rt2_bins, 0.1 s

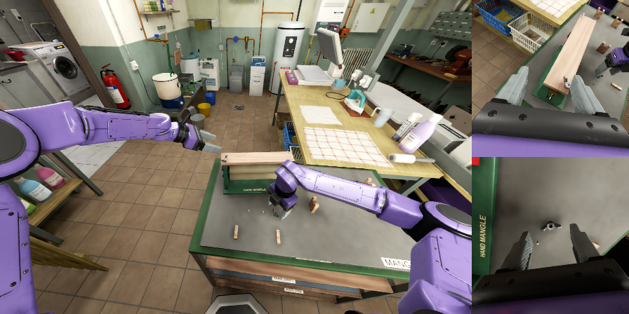R 434 -190 918, 0 0 -100, -87 -48 0, 62. L 624 49 1108, 25 -79 -57, -95 -30 0, 70. Base. Camera 133 -5 1500, 72 -4 -69, -6 -100 0

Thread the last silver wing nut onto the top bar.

0 128 128 126 128 128 127 85 128 128 128 128 128 128 64 128 128 128
